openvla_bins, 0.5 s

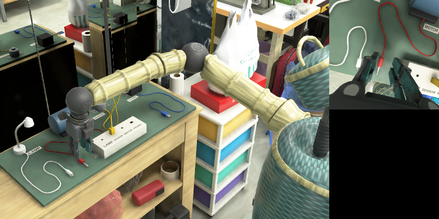R -303 140 1505, -12 74 67, 68 -42 59, 38. Base. Camera 1059, 1 -82 -58

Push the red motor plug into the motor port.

117 133 134 107 141 109 87 128 128 128
